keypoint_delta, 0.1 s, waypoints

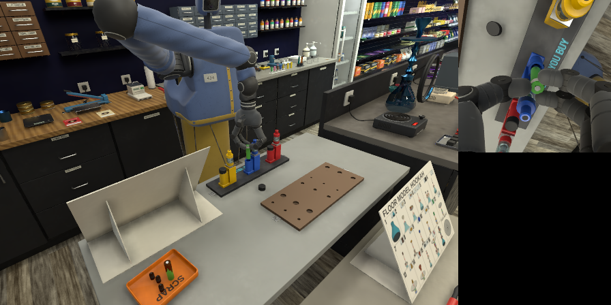R 57 498 950, 0 100 0, -85 0 53, 5, tips 0 -15 158, 15 13 159, -15 12 160. Base. Camera 640, -3 48 88, 100 5 0

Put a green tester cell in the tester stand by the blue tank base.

R498506500495500503505500497t500504498i500498499m500497498 B500500500
